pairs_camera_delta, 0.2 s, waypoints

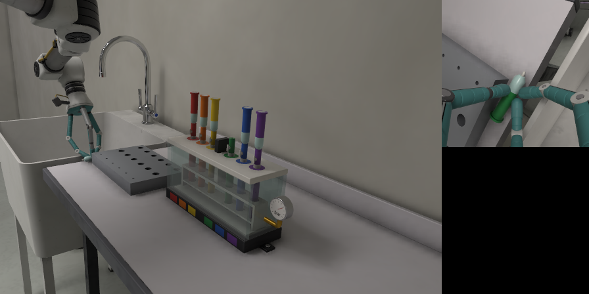R -402 25 1149, 29 95 -14, -49 27 83, 11, tips 0 -14 199, 7 7 198, -8 7 198. Base. Camera 411, 5 -95 -30

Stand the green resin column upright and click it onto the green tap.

position x=-27 y=+5 z=-21 rotation rx=-0.2 ry=+0.1 rz=+0.2 grip=-11 thumb thumb_x=+0 thumb_y=+8 thumb_z=-2 index index_x=-2 index_y=-7 index_z=-2 middle middle_x=+2 middle_y=-7 middle_z=-2 | base forward=+0 left=+0 turn_left=+0.0
